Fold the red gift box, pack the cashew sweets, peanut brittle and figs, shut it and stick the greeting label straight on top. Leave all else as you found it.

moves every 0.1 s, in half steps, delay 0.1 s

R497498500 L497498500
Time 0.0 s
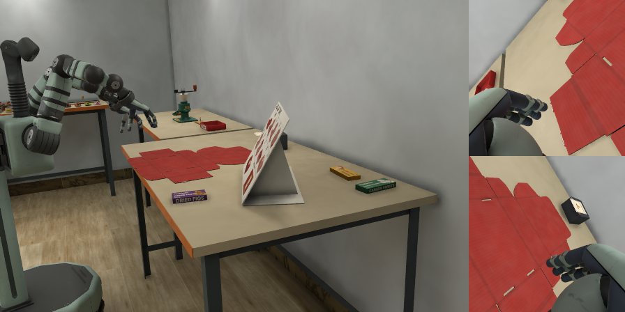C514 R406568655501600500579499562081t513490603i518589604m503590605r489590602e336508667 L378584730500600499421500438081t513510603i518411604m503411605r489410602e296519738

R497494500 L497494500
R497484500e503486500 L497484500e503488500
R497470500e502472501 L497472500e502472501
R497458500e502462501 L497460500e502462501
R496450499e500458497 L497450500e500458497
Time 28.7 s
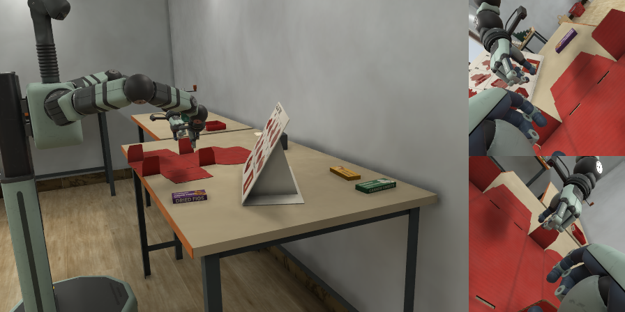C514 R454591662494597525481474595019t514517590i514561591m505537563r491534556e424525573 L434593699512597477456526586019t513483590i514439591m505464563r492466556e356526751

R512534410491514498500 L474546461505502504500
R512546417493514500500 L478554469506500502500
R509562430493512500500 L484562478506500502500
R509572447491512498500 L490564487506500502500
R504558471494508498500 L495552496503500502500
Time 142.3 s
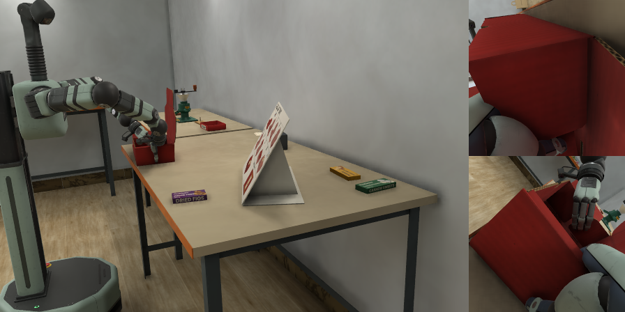C514 R410612697496599516472484595007t513531604i517549604m504552604r489557601e387533617 L397609755572568513476507597000t513466604i518456606m504456604r490456602e316537813

R499530502509500504500i500497499
R497530500505500504500
R497530500
hold
hold
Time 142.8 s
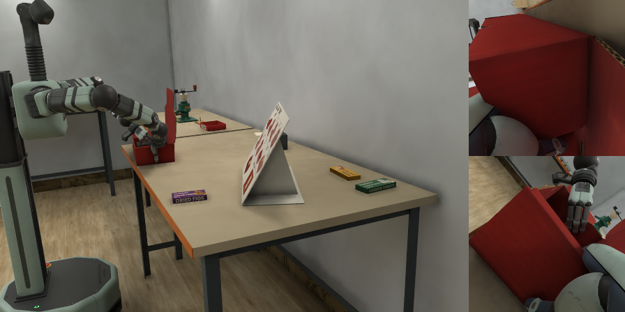C514 R410612697495598521472479593007t513530604i518548604m504551604r489557601e387535616 L397609755572568513476507597000t513466604i518456606m504456604r490456602e316537813

R496532502t500507498i500499499
R498536503t500499500i500501500
R498538503m500501500r500501500
R496540502
R496542499t500501499i500502500m500502500r500502500
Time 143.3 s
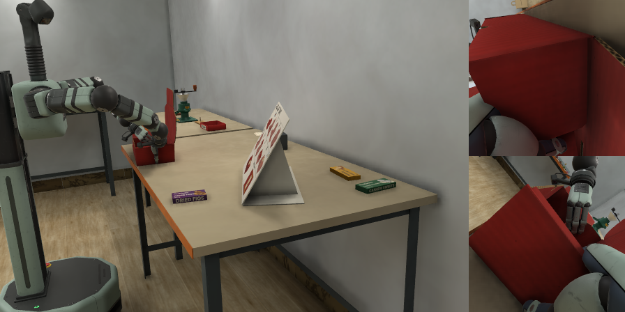C514 R410612698495597523472477593011t513527604i518549604m504551604r489557601e387536616 L397609755572568513476507597000t513466604i518456606m504456604r490456602e316537813

R496544499m500502500r500502500
Rt500500499i500503500m500502500r500502500
Ri500502500r500501500
Rr500499500
Rt499502500r500498500
Rr500497500
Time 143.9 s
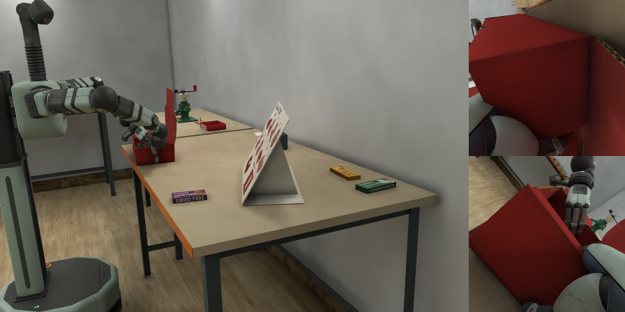C514 R410612698495597525471475593016t513525604i518552604m504554604r489559601e387537615 L397609755572568513476507597000t513466604i518456606m504456604r490456602e316537813

Rr500497500
Rt500503500r500497500
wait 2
R497546498
Rt499503499
R497550498
R496550495t499504499
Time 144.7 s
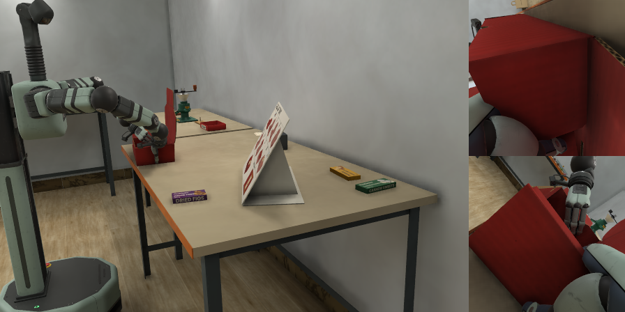C514 R410612698495597525471475593015t513525604i518552604m504554604r489555601e387537615 L397609755572568513476507597000t513466604i518456606m504456604r490456602e316537813

hold
hold
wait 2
Rt500504499
hold
hold
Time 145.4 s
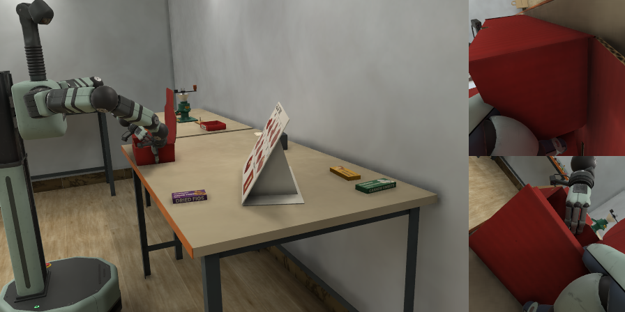C514 R410612698495597524471476593014t513526604i518552604m504554604r489555601e387537616 L397609755572568513476507597000t513466604i518456606m504456604r490456602e316537813

L504504501500500500500
hold
hold
hold
hold
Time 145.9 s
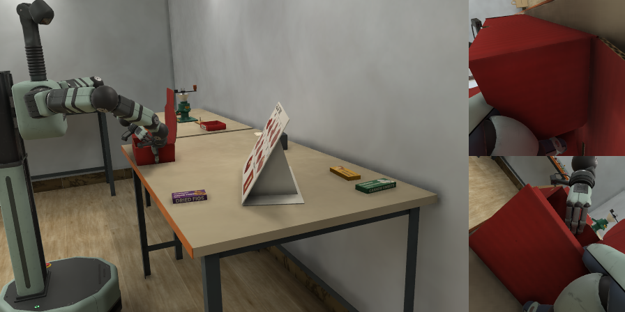C514 R410612698495597524471476593014t513526604i518552604m504554604r489555601e387536616 L397609755572569513476507597000t513466604i518456606m504456604r490456602e316537813

L503502500500500500500
hold
hold
hold
Lt502480491i498513494m500504498r500502499
Lt501492497i499505498m500502499r500501500
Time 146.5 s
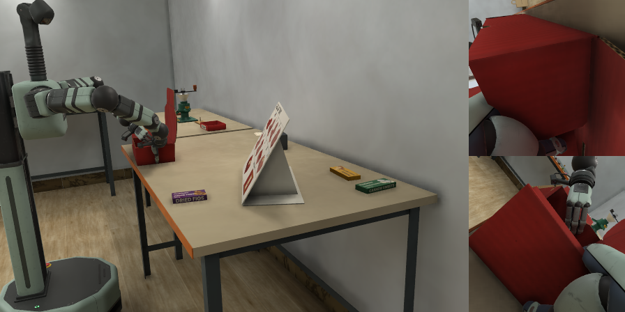C514 R410612698495597524471476593014t513526604i518552604m504554604r489555601e387536616 L397609755571569513476507597000t513466604i518456606m504456604r490456602e316537813

Lt500501500i501500500m500499500r500499500
Li503500500
Lt500501500i501499500m500499500r500499500
Li501499500m500499500r500498500
Lt500502500i501497500m500497500r500497500
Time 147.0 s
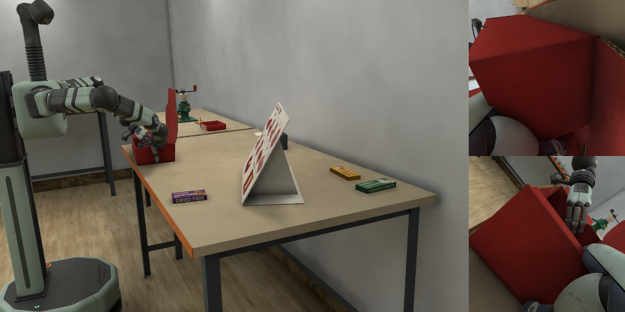C514 R410612698495597524471476593014t513526604i518552604m504554604r489555601e387536616 L397609755572568513476507597002t513468604i518454606m504454604r490455602e316537813

Lt500506499i500492499m500493500r500493500
Lt500510500i500490500m500490501r500490500
Lt500511500i500489500m499488501r500490500
Lt500512501i500489500m499488501r500491500
Lt500510500i500490499m499489500r500490500
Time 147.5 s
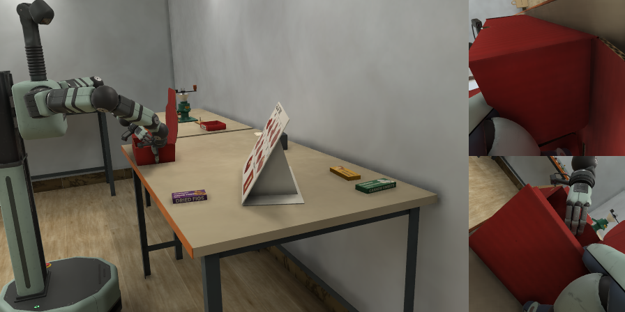C514 R410612698495597524471476593014t513526604i518552604m504554604r489555601e387536616 L397609755572569513476507597024t512479604i518442606m504442605r490444602e316537813

Lm500494500r500491500
Li500497500
hold
hold
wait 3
Rt501504499 L504508501498502506500
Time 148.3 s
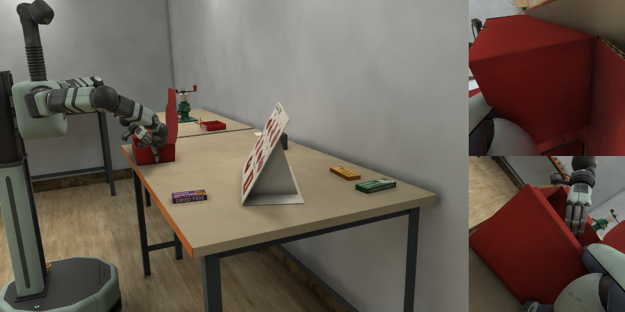C514 R410612698495597524471476593014t513526604i518552604m504554604r489555601e387536616 L397609755572569513476507597040t512487604i518434605m504434605r490434602e316537813

L506510502494502518500
L508506503493502527500
L509500502493500530500
L507494500493500530500
R496550489 L506492499492500531500
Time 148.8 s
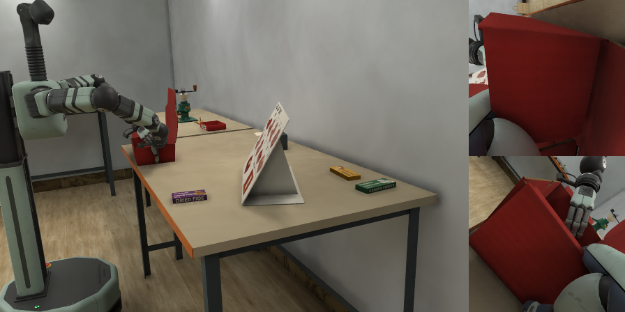C514 R410612699495597523471476593014t513526604i518552604m504554604r489555601e387536616 L397610756559580509476507597040t512487604i518434605m504434605r490434602e319533812

Rt500503499 L506492499492500531500
L508494499492500531500
L508496499492500531500
L508492499493500530500
L508464499497498528500
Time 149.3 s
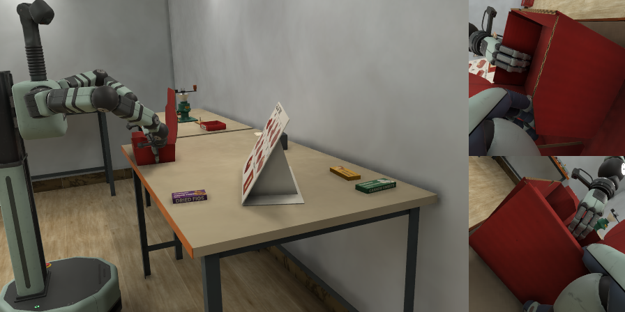C514 R410612699495597523471476593014t513526604i518552604m504554604r489555601e387536616 L397608755533594502474507596040t512487604i518434605m504434605r490434602e325527807

L508432499501494526500e506460485
L507416498501494526500
L506418495501494523500
Rt500503500 L508440466501498516500
L508468432500500510500
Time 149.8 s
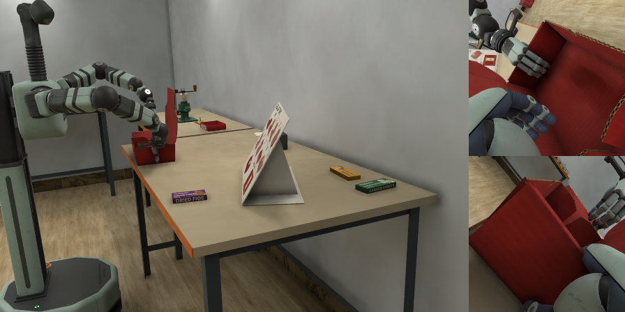C514 R410613699495597523471476593014t513526604i518552604m504554604r489555601e387536616 L398591755510600502469501595040t512487604i518434605m504434605r490434602e328517802

L508490409500502507500
L506504405499502504500
L507510403498502503500
L507514406498502503500e544514458
L507516406499502504500e544516453
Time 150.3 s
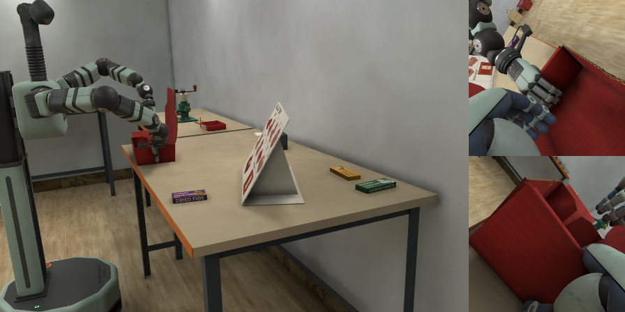C514 R411613699495597523471477593014t513527604i518552604m504554604r489555601e387536616 L398588732503600501470500595040t512487604i518434605m504434605r490434602e338514792

L507516410499502504500
L506510442498502503500
L504504478
L501502498
Rt499502499
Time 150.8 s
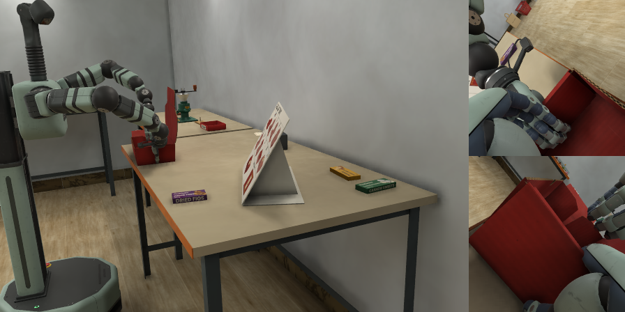C514 R411613699495597523471476593013t513527604i518552604m504554604r489555601e387536616 L399590714500600500471500596040t512487604i518434605m504434605r490434602e346517782

hold
R494548488
Rt500502499 L504502501
L506504499
hold
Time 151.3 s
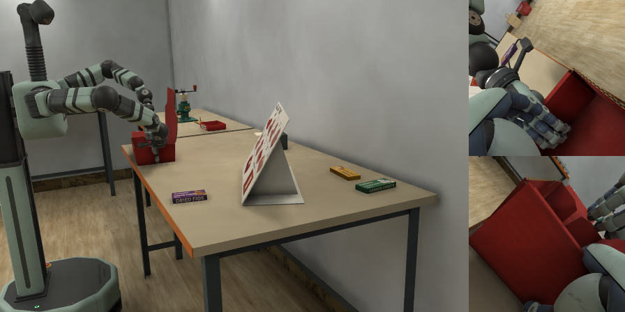C514 R410613699495597523471477593014t513526604i518552604m504554604r489555601e387536616 L399590714500600500471500596040t512487604i518434605m504434605r490434602e347517782

hold
hold
R495532494490500503500t500497500i500504501m500504500r500503500 L489492542498496499500t500503500i500497500m500497500r499497500
R494516498483500500500t500492500i500509501m500508501r500507500 L477484585495494496500t500507500i500494500m500494500r500494500
R494498505482500497500t500487501i500512501m500511501r500511501 L471480603492492497500t500510500i500491500m500491500r500491500
R494478511485500497500t500486501i500513501m500512501r500511501 L467482602492492497500r500493500
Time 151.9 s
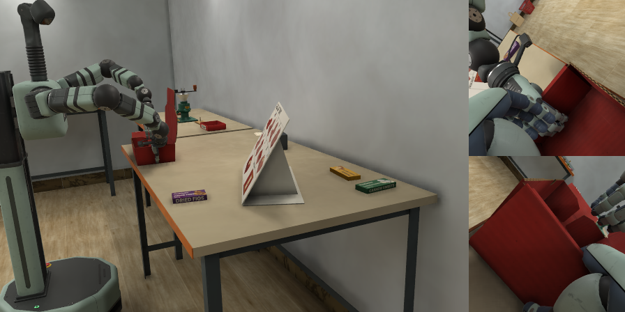C514 R410612698496599516471484594025t513522604i518558605m504559605r489560602e388533619 L397588726502600497468503595048t512491604i518430605m503430605r490430602e337515794

R496442509491500498500t500489501i500510500m500510500r500510500 L466482599492492497500e427508568
R495412506 L465484598492494497500m500498500e428514561
R487412525497498498500r500503500 L465488598492494497500
R477432548494498498500 L468494598492492497500
R471478566491500498500 L471498600494492498500
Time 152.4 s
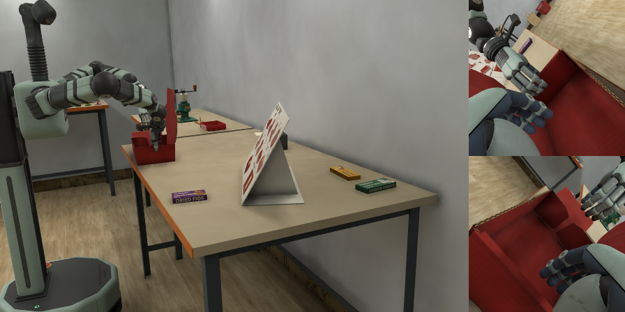C514 R409597702497599510470490595049t513509605i518570605m504570605r489571602e387523620 L389584750505599491463511592059t512497604i518425605m503425605r490424602e319517808

R469528572492500497500 L470500602494492498500
R475566554494500498500e522534558 L469504599492492497500
R484586528496500499500e520550544 L469508596492492497500
R493580510e514550528 L469514596494492498500
R497564500 L468522593494492498500
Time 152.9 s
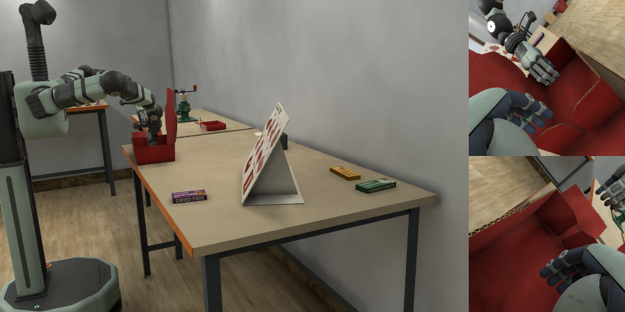C514 R403605717499600503470497595050t513508605i518570605m504571605r489571602e391526634 L381585778509598484456519588060t512497604i518425605m503424605r490424602e301522816

R498544496 L470538587494492498500
R500526497 L473552580494492498500
R499522494 L479574559494492498500
Rt499502500 L488586536495492496500
L495558516497496498500
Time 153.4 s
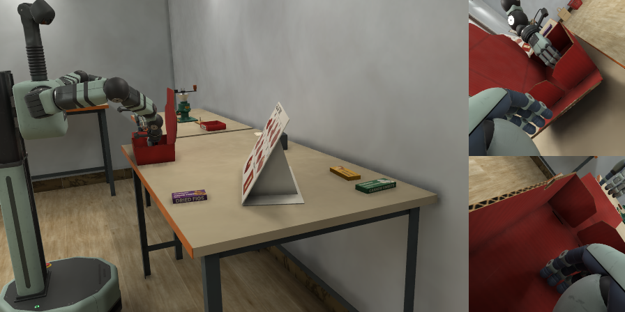C514 R402613718500600503470497595052t513506604i518570605m504571605r489571602e392531637 L374597801513597478450526583060t512497604i518425605m503424605r490424602e295529818

Rt499504500 Li500497500
R497520490502500501500t498504500
Rt498505500 Li499496500
R499520492t498505500
Rm500499500 L502500501i500495500
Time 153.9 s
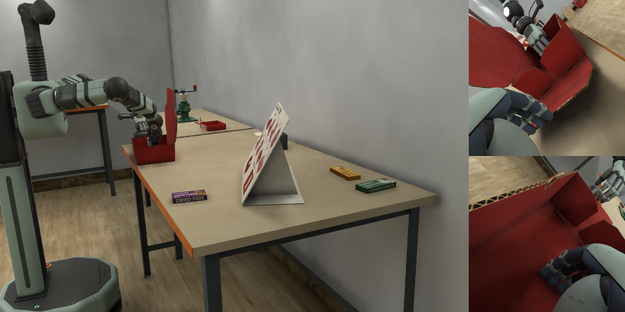C514 R403613718500600502470499595052t514506604i518570605m504571605r489571602e392530637 L373604803515596477449528581059t512497604i518427606m503424605r490424602e295533819

Rt497505501 L504500518500506500500i500494499
Rt497506501m499499501 L507504535500510500500
L504514528502508501500i500500499
L501522508i500502500
Rt497506500 L501516498500500500500
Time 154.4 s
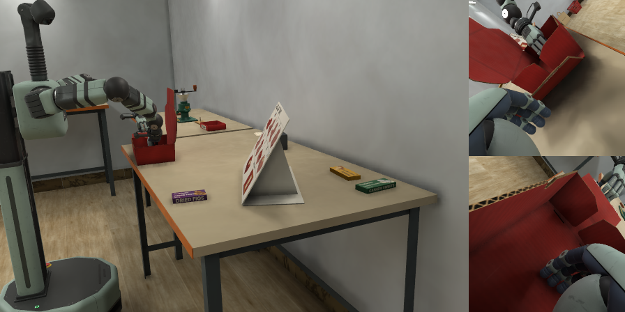C514 R403613718500600501470499595051t513507604i518570605m503570605r489571602e392530637 L374606809513596476453527584061t512497604i517422605m503424605r490424602e301533818

Rm500501500 L501506498
hold
Rt497507500 Li500501500
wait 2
Rt496507500 L500496497
hold
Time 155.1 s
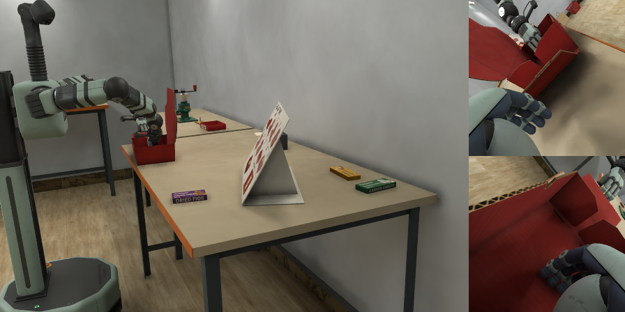C514 R403613717500600501470499595051t513507604i518570605m503571605r489571602e392530637 L374608809513596476453528584060t512497604i517424605m503424605r490424602e301534818

hold
hold
L509492474497500498500
L518484451494500498500
Rt496508500 L517472453496500499500e494500501
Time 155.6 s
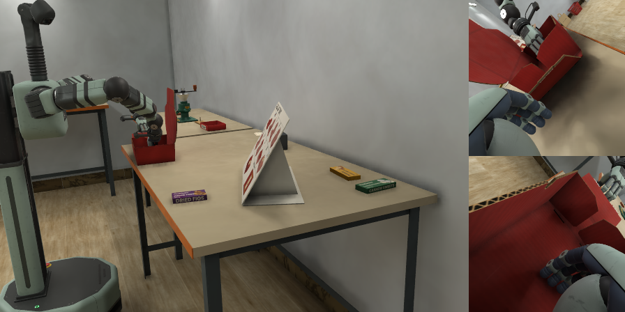C514 R403613718500600501470499595051t513507604i518570605m503571605r489571602e392530637 L375607805514596474454530584060t512497604i517424605m503424605r490424602e301534818

Rm501500500 L514460461498502499500
L514454461500504500500
L517450453500508500500
L523450442503514502500
L527456433506518502500
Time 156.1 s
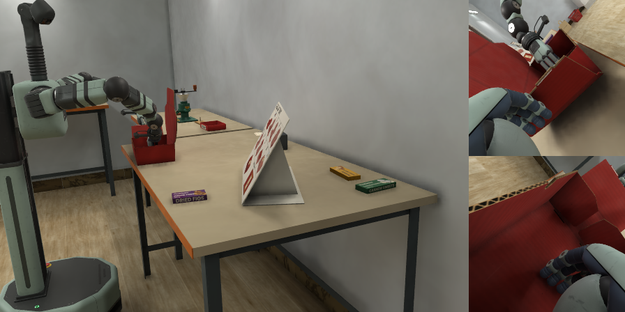C514 R403613717500600501470499595051t513507605i518570605m504571605r489571602e392530637 L379595793514595473457530585060t512497604i517424605m503424605r490424602e300531818

Rt496509500 L531466428506518502500
L531474424506516502500
Rm499500501 L531484421506514502500
Rt495508500 L528494421503510502500
L525502426502506501500e538506486
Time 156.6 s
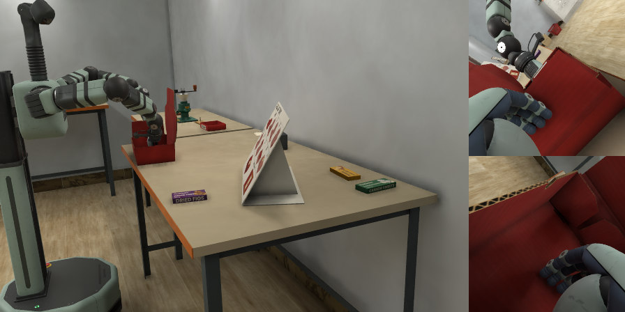C514 R403613717500600501470499595050t513508605i518570605m504571605r489571602e392530637 L387588773508597477470525592060t512497604i517424605m503425605r490424602e311523813

L521508434m500499499
L518520441506500502500
Rt496509499 L516532447512500504500
L514542453516500505500i500496500m500499500
Rm500501500 L511548466518500506500m500499501
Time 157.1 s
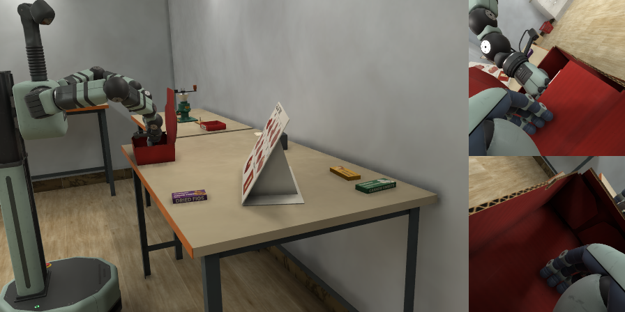C514 R402613717500600502470499595050t512508605i518570605m503571606r489571602e392530637 L392594756505599484471517594059t512497604i517426605m503424604r490424602e324524807

L506532482514500505500i501496500m500500501
L502512497i500499500
Li500501500
Rm499499500 L499502502
hold
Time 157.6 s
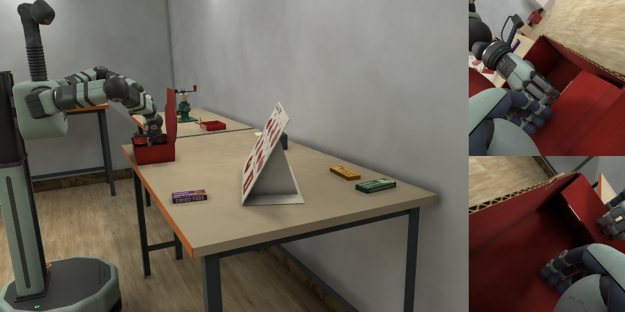C514 R403613717500600502470499595050t513508604i518570605m503571605r489571602e392530637 L393598753503599490471510595061t512497604i518424605m503423605r490424602e327524805

L500510497498500499500t500496500i500504500m500503500r500503500
Rt496508500m500499500 L499526492496500499500t500494500i500506500m500505500r500505500
L496538492494500498500t500494500i500506500m500505500r500505500
L496538499t500495500i500501500m501500500r500505500
Rm500499500 L498530503500500500500t501491500i500503500m500501500r500505500
